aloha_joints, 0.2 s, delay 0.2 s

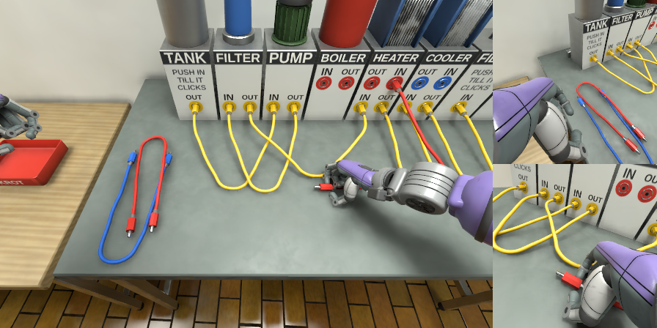R joints 67 69 -81 110 42 -24 61, 451 -205 -4, -2 38 -93, 99 14 4, 11, tips 18 29 105, 17 66 108, 7 43 73, -10 40 66. L joints 32 72 4 93 98 -82 5, 425 397 192, -26 -41 -87, -96 18 21, 16, tips 17 -25 106, 17 -69 108, 6 -43 74, -10 -40 66. Torso joints 471. Base. Head 0 52. Camera 142 0 503, 62 0 -79, 0 -100 0
[0.565, 1.260, 0.076, 1.623, 1.717, -1.438, 0.081, 0.17, 0.017, -0.025, 0.106, 0.017, -0.069, 0.108, 0.006, -0.043, 0.074, -0.010, -0.040, 0.066, 1.176, 1.201, -1.415, 1.920, 0.728, -0.416, 1.062, 0.11, 0.018, 0.029, 0.105, 0.017, 0.066, 0.108, 0.007, 0.043, 0.073, -0.010, 0.040, 0.066, 0.471, 0.000, 0.000, 0.000, 0.000, 0.906]

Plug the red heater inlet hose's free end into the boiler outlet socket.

[0.572, 1.259, 0.071, 1.622, 1.716, -1.439, 0.082, 0.17, 0.017, -0.025, 0.106, 0.017, -0.068, 0.108, 0.006, -0.043, 0.074, -0.010, -0.040, 0.066, 1.219, 1.189, -1.455, 1.888, 0.842, -0.412, 0.989, 0.13, 0.017, 0.027, 0.107, 0.017, 0.066, 0.108, 0.006, 0.043, 0.075, -0.010, 0.040, 0.065, 0.471, 0.000, 0.000, 0.000, 0.002, 0.906]
